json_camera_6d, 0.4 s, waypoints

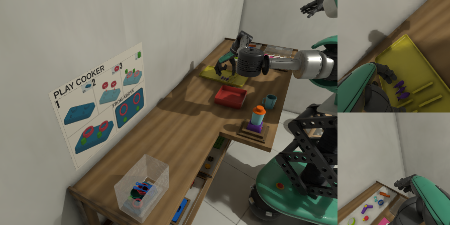R 800 -583 1359, -75 44 49, 10 -67 74, 96, tips 15 -12 123, 21 106 124, 4 106 125, -13 107 122, -28 104 102. L 327 -223 1322, 16 87 47, 87 10 -48, 59, tips 15 -10 125, 24 -84 125, 6 -84 125, -10 -41 66, -21 -39 60. Base. Camera 650, 0 -80 -60
{"right": {"position": [0.800, -0.583, 1.359], "rotation": [-0.653, -0.603, -0.458, 0.097, -0.667, 0.739], "gripper": 0.096, "thumb": [0.015, -0.012, 0.123], "index": [0.021, 0.106, 0.124], "middle": [0.004, 0.106, 0.125], "ring": [-0.013, 0.107, 0.122], "little": [-0.028, 0.104, 0.102]}, "left": {"position": [0.327, -0.223, 1.322], "rotation": [0.460, -0.488, 0.741, 0.873, 0.097, -0.478], "gripper": 0.059, "thumb": [0.015, -0.010, 0.125], "index": [0.024, -0.084, 0.125], "middle": [0.006, -0.084, 0.125], "ring": [-0.010, -0.041, 0.066], "little": [-0.021, -0.039, 0.060]}, "base": [0.000, 0.000, 0.000]}

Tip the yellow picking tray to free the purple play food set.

{"right": {"position": [0.800, -0.583, 1.358], "rotation": [-0.652, -0.603, -0.459, 0.097, -0.667, 0.738], "gripper": 0.096, "thumb": [0.015, -0.012, 0.123], "index": [0.021, 0.106, 0.124], "middle": [0.004, 0.106, 0.125], "ring": [-0.013, 0.107, 0.122], "little": [-0.028, 0.104, 0.102]}, "left": {"position": [0.328, -0.221, 1.324], "rotation": [0.461, -0.488, 0.741, 0.872, 0.096, -0.480], "gripper": 0.059, "thumb": [0.015, -0.010, 0.124], "index": [0.024, -0.084, 0.125], "middle": [0.006, -0.084, 0.125], "ring": [-0.010, -0.041, 0.065], "little": [-0.021, -0.039, 0.060]}, "base": [0.000, 0.000, 0.000]}
